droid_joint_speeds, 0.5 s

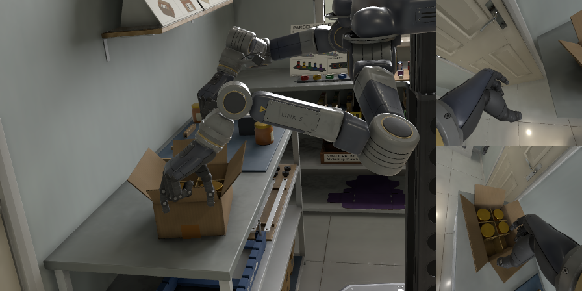R joints 14 82 -74 96 60 -77 35, 473 72 243, 2 -1 -100, 73 69 1, 52, tips 15 1 124, 15 93 125, 6 43 74, -10 40 66, -21 39 60. L joints 82 71 -67 87 63 -73 10, 500 498 209, 0 -1 -100, -98 -22 0, 51, tips 15 -2 125, 15 -92 126, 6 -44 74, -10 -40 66, -21 -39 60. Torso joints 549. Base. Camera 297 1455 668, 12 -94 -33, -99 -9 -11

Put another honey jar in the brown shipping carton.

[0.89, -0.17, 0.10, 0.56, 0.29, -0.05, -0.47, 0.45, -0.001, -0.003, 0.000, 0.000, 0.003, 0.000, 0.000, 0.000, 0.000, 0.000, 0.000, 0.000, 0.000, 0.000, 0.000, 0.00, 0.00, 0.00, -0.01, 0.00, 0.00, -0.01, 0.46, 0.000, 0.000, 0.000, 0.000, 0.000, 0.000, 0.000, 0.000, 0.000, 0.000, 0.000, 0.000, 0.000, 0.000, 0.000, 0.000, 0.000, 0.000, 0.000]
